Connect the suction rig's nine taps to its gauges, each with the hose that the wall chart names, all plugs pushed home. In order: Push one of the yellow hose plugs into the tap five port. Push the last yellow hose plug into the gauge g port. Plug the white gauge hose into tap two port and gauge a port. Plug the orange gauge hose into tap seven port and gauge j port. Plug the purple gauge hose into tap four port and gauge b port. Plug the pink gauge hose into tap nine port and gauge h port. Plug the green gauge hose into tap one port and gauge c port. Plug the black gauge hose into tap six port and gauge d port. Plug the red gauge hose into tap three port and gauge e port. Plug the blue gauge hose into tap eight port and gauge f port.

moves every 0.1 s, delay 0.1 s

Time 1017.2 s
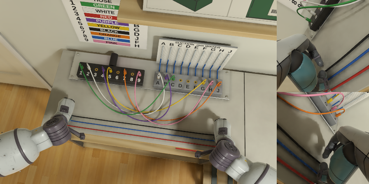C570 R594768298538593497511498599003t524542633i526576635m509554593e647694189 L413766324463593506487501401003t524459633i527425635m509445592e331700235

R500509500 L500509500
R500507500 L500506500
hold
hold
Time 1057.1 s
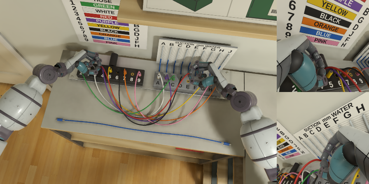C570 R554735359409540514515500599000t524549635i529566636m509556578e631722216 L454748376578561488485500401000t524451634i528434636m509444578e353717256

L499499498501500512500
L500500497501500512500t503480488i503518489
L500500498501500507500t503484490i503514491m500500499
L500500500t502488493i502511494
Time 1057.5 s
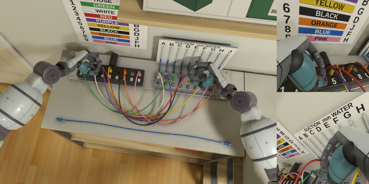C570 R554735359409540514515500599000t524549635i529566636m509556578e631722216 L454748375568572490485500401000t524451635i528434636m509444578e352710257

hold
Lm500500501
hold
hold
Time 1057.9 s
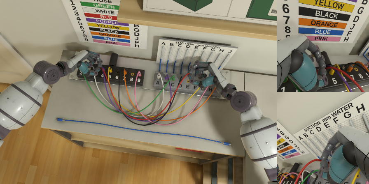C570 R554735359409540514515500599000t524549634i529566636m509556578e631722216 L454748375568573490485500401000t525451635i531434636m509444577e352710257

hold
L500499499
hold
L500502499
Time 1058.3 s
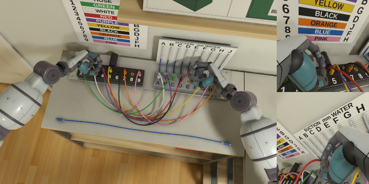C570 R554735359409540514515500599000t524549634i529566636m509556578e631722216 L454748375568573490485500401000t525451635i531434636m509444578e352710257

L500505500
L499506500
L498506501
L498505501t501486492i500513492m500501501
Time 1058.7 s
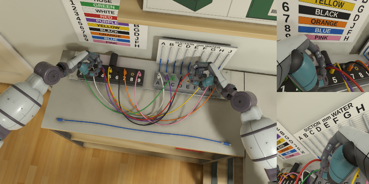C570 R554735359409540514515500599000t524549634i529566636m509556578e631722216 L453750375568573490485500401000t525451635i531434636m509444578e352711257

L498505502t501483490i500515490
Lt503481489i502517489
L498504501t504479487i504518487
Lt504478486i504520486
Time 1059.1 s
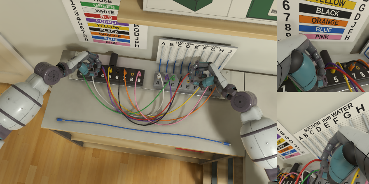C570 R554735359409540514515500599000t524549634i529566636m509556578e631722216 L453751375568573490485500401000t523451635i528434636m509445578e353712257

Lt505477485i505521485
hold
hold
L496503503
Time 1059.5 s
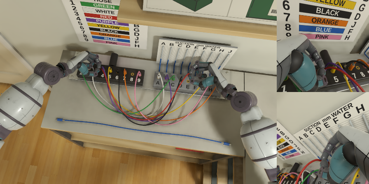C570 R554735359409540514515500599000t524549634i529566636m509556578e631722216 L453751375568573490485501401000t523451635i528434636m509445578e352712257

L493502504499500501500
L492502504500500505500
L494500504501500509500
L494499504501500511500
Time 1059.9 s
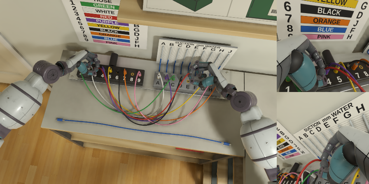C570 R554735359409540514515500599000t524549634i529566636m509556578e631722216 L451751377562578490484500401000t523451635i528434636m509445578e353709258

L494499504501500511500e504482506
L494499504501500512500e504483505
L494499504501500511500
L496500502501500507500t504478486i504519487
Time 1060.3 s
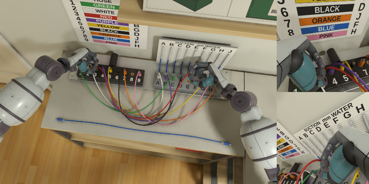C570 R554735359409540514515500599000t524549634i529566636m509556578e631722216 L448751378548587492484500401000t523451635i528434636m509445579e355703260

Lt504482489i504516489m500499499
Lt504480487i504518488
Lt504478486i504520486
Lt505477485i505521485
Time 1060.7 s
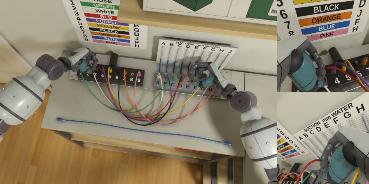C570 R554735359409540514515500599000t524549634i529566636m509556578e631722216 L448751379546589493484500401000t523451635i528434636m509444578e355703260

Lm500500501
hold
L501499500500499498500
L503496500499499495500
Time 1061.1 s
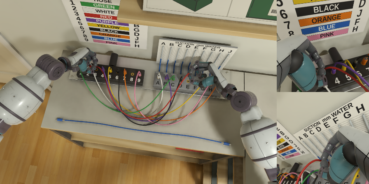C570 R554735359409540514515500599000t524549634i529566636m509556578e631722216 L448751379546588493485500401000t523451635i528434636m509444579e355703260

R500500500 L505494499499500493500
L506493498499500492500t504479486i504519487
L507493496499500490500t503482489i503516490m500500499
L508495495498500489500t503486492i503512493m500500498
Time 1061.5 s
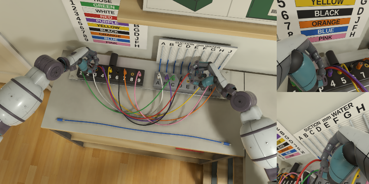C570 R554735359409540514515500599000t524549634i529566636m509556578e631722216 L451748378556582491485500401000t524451635i528434636m509444579e354705259

L506497495498500488500t502487493i502512493
L505500496498499487500t502488493i502511493m500501500
L502500498499499489500t503487492i503512492m500500501
L501500499t503484491i503514491
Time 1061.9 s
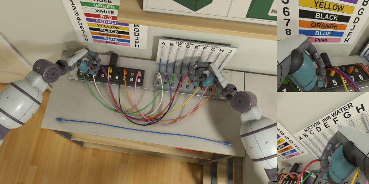C570 R554735359409540514515500599000t524549634i529566636m509556578e631722216 L454746376570571490485500401000t523451635i527434636m509444577e353711257

Lt502488493i502511493
hold
hold
hold
L501502500498500495500
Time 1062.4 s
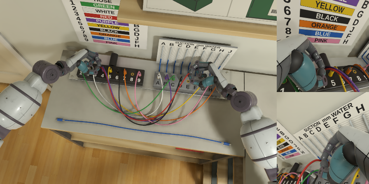C570 R554735359409540514515500599000t524549634i529566636m509556578e631722216 L454746376570570490485500401000t523451635i527434636m509444578e352711257

L503503500496500490500e502510500
L503506500495500488500t503487492i503512492
L503504500495500489500t502488493i502511493
L501503500497500493500t503487492i503512492
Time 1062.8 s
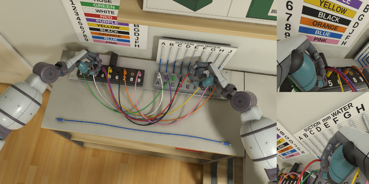C570 R554735359409540514515500599000t524549634i529566636m509556578e631722216 L455747375579559485485496401000t523451635i527434636m509444578e353717257

Li503511493
Lt502488493i502511493
hold
hold
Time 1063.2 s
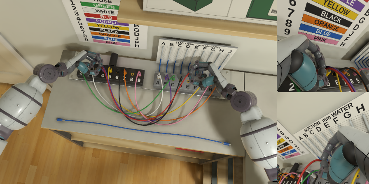C570 R554735359409540514515500599000t524549634i529566636m509556578e631722216 L456747375581556484485495401000t524451635i528434636m509444578e354718256

hold
hold
L499500498
L498500497
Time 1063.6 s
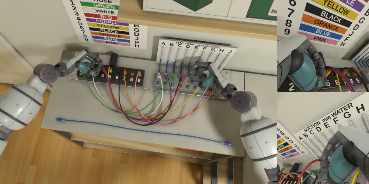C570 R554735359409540514515500599000t524549634i529566636m509556578e631722216 L456747375581556484485495401000t523451635i528434636m509444578e353718256

L498503498
L498506500
L498507501
L498505501
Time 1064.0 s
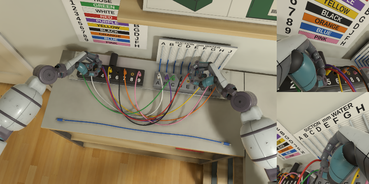C570 R554735359409540514515500599000t524549634i529566636m509556578e631722216 L455749375581556484485495401000t523451635i528434636m509444578e353719256

L498504501
L497504502t503485492i503513492
L497504502t503483490i503515491
L497504501t504481489i504517489
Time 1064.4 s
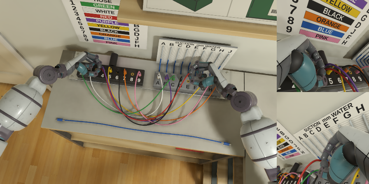C570 R554735359409540514515500599000t524549634i529566636m509556578e631722216 L454750375581556484485495401000t523451635i528434636m509444578e353719256

Lt504479487i504518487
Lt504477486i504520486
Lt505476485i505521485
hold
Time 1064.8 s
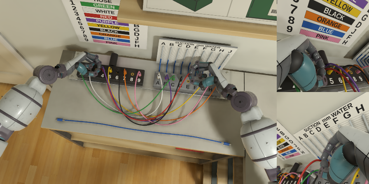C570 R554735359409540514515500599000t524549634i529566636m509556578e631722216 L454751375581556484485495401000t524451635i528434636m509444578e353720256

hold
L496501502501500504500
L494500504502500509500
L492499504502500513500
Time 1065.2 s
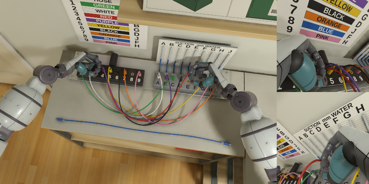C570 R554735359409540514515500599000t524549634i529566636m509556578e631722216 L454750376579560485484496401000t523451635i528435636m509444578e353717256

L492500504503500516500e500476505
L491501505504500518500e500474504
L491502505504500518500e502477505
L491503505504501518500
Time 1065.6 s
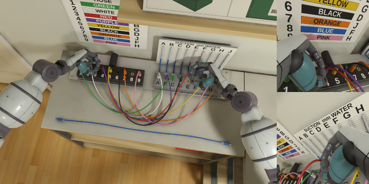C570 R554735359409540514515499599000t524549634i529566636m509556578e631722216 L451749377563577489485498401000t523451635i528435636m509444578e354707259

L493504504504501518500
L496505503502500512500
hold
hold
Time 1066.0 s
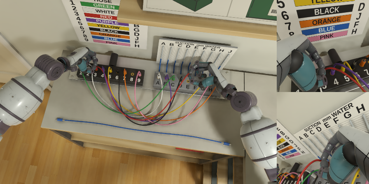C570 R554735359409540514515500599000t524549634i529566636m509556578e631722216 L448749378547588493485500401000t523451635i528435636m509444578e355702260

hold
L498506501
L498511501
L497515501
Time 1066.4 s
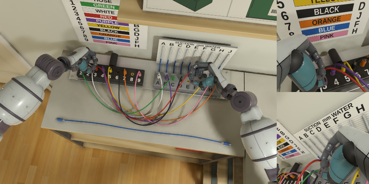C570 R554735359409540514515500599000t524549634i529566636m509556578e631722216 L448749379547588493485500401000t523451635i528435636m509444578e355703260

L497516501
L498517501
hold
L500514500
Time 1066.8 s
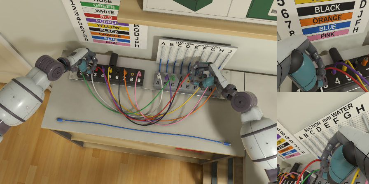C570 R554735359409540514515499599000t524549634i529566636m509556578e631722216 L448751379547588493485501401000t524451634i528435635m509444578e355704260

L500515500
hold
L500516500
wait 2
L500511500
L500507500
L500503500
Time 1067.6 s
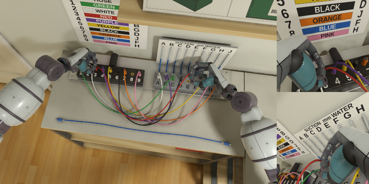C570 R554735359409540514515499599000t524549634i529566636m509556578e631722216 L448751379547588493485501401000t524451634i528435635m509444578e355703260

L500500500
hold
hold
Lm500501501
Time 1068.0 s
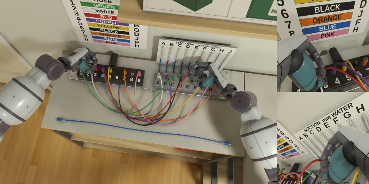C570 R554735359409540514515500599000t524549634i529566636m509556578e631722216 L448751379547588493485500401000t523451635i528435636m509444578e355703260

Lt503484489i503514490m500501504
Lt502497495i501501496m500501507
Lt501507499i499492499m500501512
Lt500508500i498491500m500501512
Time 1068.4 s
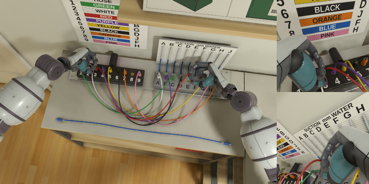C570 R554735359409540514515500599000t524549634i529566636m509556578e631722216 L448751379547588493485500401000t524451633i528433635m509445583e355703260

Lt500509501i498490501m500499510
Lt500504500i499496500m500499507
Lm499499505
L499501501t500499500i500501500
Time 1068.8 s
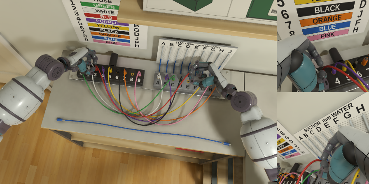C570 R554735359409540514515500599000t524549634i529566636m509556578e631722216 L448750379546588493485500401004t524459633i526424635m509445594e355703260

L498497501
L496491501500500499500
L495487501499500494500
L495485500498500489500m501500500
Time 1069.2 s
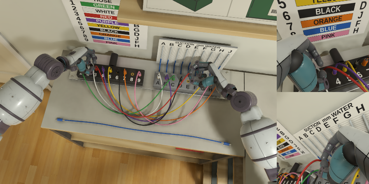C570 R554735359409540514515500599000t524549634i529566636m509556578e631722216 L447748379548588493485500401003t524459634i526424635m508445596e354703259

L497486499498500485500m501501498
L499487498498500482500m500501497
L501489497498500481500e493514492
L503490497497500481500m500500498
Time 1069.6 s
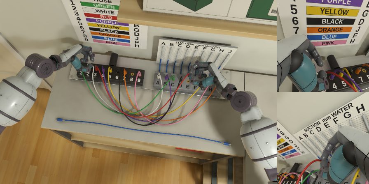C570 R554735359409540514515500599000t524549634i529566636m509556578e631722216 L446741378566574490485500401003t524458634i526425635m508446594e351708256

L505490496497500481500
L506491495498500481500
L509491494498500481500
L510492494498500482500
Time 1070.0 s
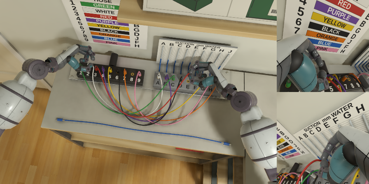C570 R554735359409540514515500599000t524549634i529566636m509556578e631722216 L449736376584553487485500401003t524458634i527425635m509446593e350717254

L507495496498500488500
hold
hold
hold
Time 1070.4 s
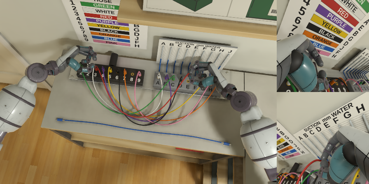C570 R554735359409540514515500599000t524549634i529566636m509556578e631722216 L452733375590541486485500401003t524458634i527425635m509446593e350721253

R502506499499500493500e503486501
R505513498498500486500e505475501
R505515498498501484500t502513493i501489493
R504518499497501485500t502515492i502487492
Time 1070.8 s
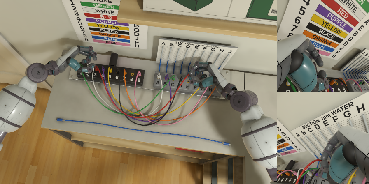C570 R556739359415551513515500599000t524549634i528566636m509556578e632715216 L452733375590541486485500401003t524458634i527425635m509446593e350721253

R503519500498500489500t503517490i503485490
R501518500499500494500t504519489i504483489
R495513500
R490506501500500499500t502515492i502487492m500501499
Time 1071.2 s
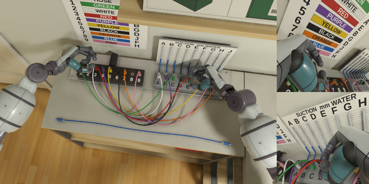C570 R557747359422562512516500599000t524549634i528566636m509556578e632713217 L452733375590541486485500401003t524458634i527425635m509446593e350721253

R487502502t502512493i502489494
R487501502
R493502501m500499500
R500502500m500499501
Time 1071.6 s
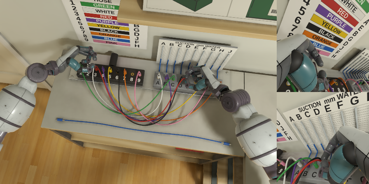C570 R551749359423563512515500599000t523549635i527566636m509557577e630713219 L452733375590541486485500401003t524458634i527425635m509446593e350721253

hold
hold
hold
hold
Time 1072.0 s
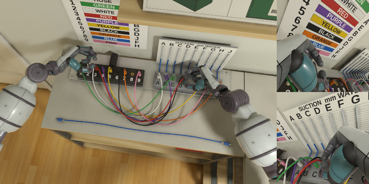C570 R552749359423563512516500599000t523549635i527566636m509556578e630713219 L452733375590541486485500401003t524458634i527425635m509446593e350721253

hold
R501501500
R501504500
R501507501
R501506501e500500500
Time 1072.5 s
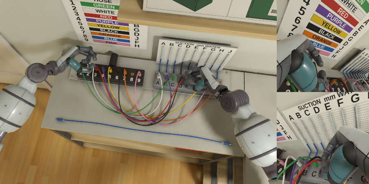C570 R552751359423563512516500599000t523549635i527566636m509556578e630714219 L452733375590541486485500401003t524458634i527425635m509446593e350721253

R502505501
R503504500
R503504500
R503503501
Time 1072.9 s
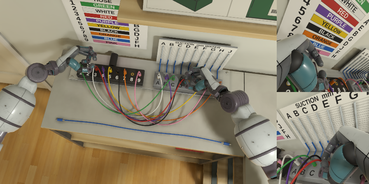C570 R553752360423562512516500599000t523549635i528566636m509556578e630715219 L452733375590541486485500401003t524458634i527425635m509446593e350721253

R503504501t503514492i503487492
R502504501t503516490i503485490 L500501501
Rt504518489i504483489
Rt504520487i504482487
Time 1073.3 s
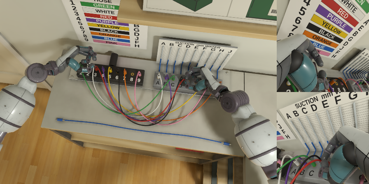C570 R553752360423563512516499599000t524549635i528566636m509556578e630715219 L451733375590541486485500401003t524458634i527425635m509446593e350721253

Rt504522486i504480486
Rt505523485i505479485
R504503501499500501500
R507502502500500502500
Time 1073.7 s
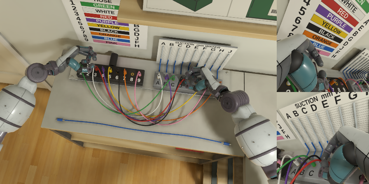C570 R554752360423562512515500599000t523549635i528566636m509556578e630715219 L451733375590541486485500401003t524458634i527425635m509446593e350721253

R509502503500500503500
R509503503500500503500
R508504503500500503500
R508504503500500503500
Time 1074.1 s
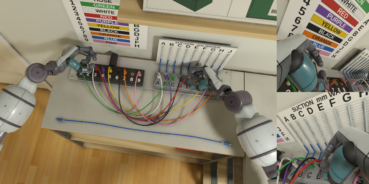C570 R557751361420559513515500599000t523549635i528566636m509556578e630718218 L452733375590541486485500401003t524458634i527425635m509446593e350721253

R508505503500500503500
R507505503
R504505502500500501500t504522486i504481486
Rt504519488i504483488m500500501
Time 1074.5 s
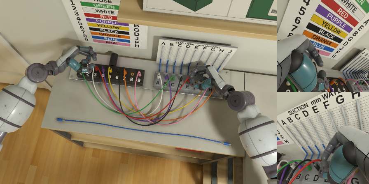C570 R559751362418556513516500599000t523549634i528566636m509556578e630720218 L452733375590541486485500401003t524458634i527425635m509446593e350721253

Rt503517490i503485490m500500502
Rt502514492i502487492m500499503
Rt502511494i502490494m500499503
Rt501509495i500492495m500499503
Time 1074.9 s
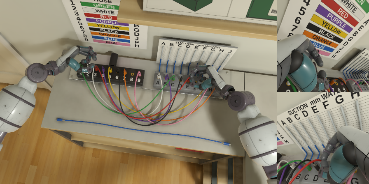C570 R559751362418556513516500599000t524549634i530566636m509555581e630720218 L452733375590541486485500401003t524458634i527425635m509446593e350721253

Rt500506497i499495497m500500504
R500507501m500500504
R500513501m500500504
R500515501t501506497m500500503
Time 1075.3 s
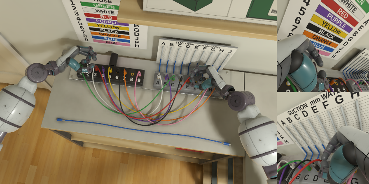C570 R559751362418556513516499599000t523548634i528566636m509555585e629721218 L452733375590541486485500401003t524458634i527425635m509446593e350721253

R500515500
hold
R499511501
R500512500
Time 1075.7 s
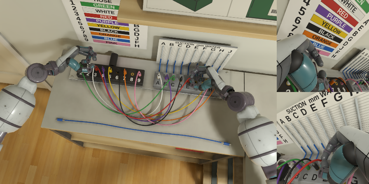C570 R559753362418556514516499599000t524548634i528566636m509555588e629722218 L452733374590541486485500401003t524458634i527425635m509446593e350721253

R500513500
R500514500
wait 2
R500510500
R500506500
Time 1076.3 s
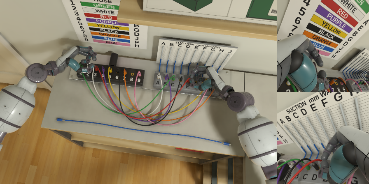C570 R559753362418556514516499599000t524548634i528566636m509555588e629722218 L451733374590541486485500401003t524458634i527425635m509446593e350721253

R500503500
R500501500
R500501500
Rm500500501
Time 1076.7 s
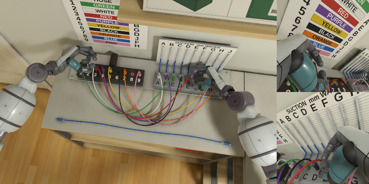C570 R559753362418556513516500599000t523548634i528566636m509555588e629721218 L452733375590541486485500401003t524458634i527425635m509446593e350721253

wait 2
Rt501505498i500496498
Rt501500498i500501498m500500502
Rt501495499i499507499m500500504
Rt501493500i499509500m500500503
Rt501493500i499508500m500500503
